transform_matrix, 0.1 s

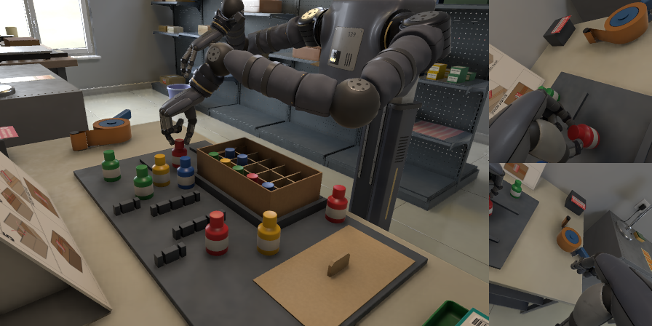R 472 -246 191, 0 0 -100, 100 0 0, 96, tips 15 -12 123, 21 106 124, 4 106 125, -13 107 122, -28 104 102. L 636 49 84, 0 0 -100, -96 27 0, 10, tips 15 -28 125, 15 -63 125, 7 -43 74, -10 -40 66, -21 -39 60. Base. Camera 824 847 386, -38 -83 -41, -91 41 3
right matrix: 0.000 1.000 -0.001 0.472 1.000 0.000 0.000 -0.246 0.000 -0.001 -1.000 0.191; gripper: 0.096; thumb: 0.015 -0.012 0.123; index: 0.021 0.106 0.124; middle: 0.004 0.106 0.125; ring: -0.013 0.107 0.122; little: -0.028 0.104 0.102
left matrix: -0.271 -0.963 0.000 0.636 -0.963 0.271 0.004 0.049 -0.004 0.001 -1.000 0.084; gripper: 0.010; thumb: 0.015 -0.028 0.125; index: 0.015 -0.063 0.125; middle: 0.007 -0.043 0.074; ring: -0.010 -0.040 0.066; little: -0.021 -0.039 0.060
base: 0.000 0.000 0.000

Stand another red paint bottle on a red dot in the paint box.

left matrix: -0.272 -0.962 0.002 0.635 -0.962 0.272 0.003 0.050 -0.003 -0.001 -1.000 0.111; gripper: 0.000; thumb: 0.016 -0.038 0.122; index: 0.017 -0.053 0.123; middle: 0.007 -0.043 0.071; ring: -0.010 -0.040 0.063; little: -0.021 -0.039 0.057
